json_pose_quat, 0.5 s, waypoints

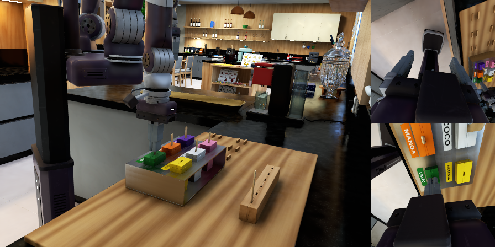R 44 -446 132, 0 1 -100, 49 -87 -1, 1. L 347 39 337, 0 0 -100, 0 -100 0, 94. Base. Camera -300 -1109 404, 53 80 -27, 84 -54 6
{"right": {"position": [0.044, -0.446, 0.132], "rotation": [0.004, -0.968, -0.252, 0.001], "gripper": 0.001}, "left": {"position": [0.347, 0.039, 0.337], "rotation": [0.001, -1.000, 0.000, 0.000], "gripper": 0.094}, "base": [0.000, 0.000, 0.000]}

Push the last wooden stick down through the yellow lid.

{"right": {"position": [0.045, -0.446, 0.131], "gripper": 0.026}, "left": {"position": [0.347, 0.038, 0.337]}, "base": [0.000, 0.000, -0.001]}
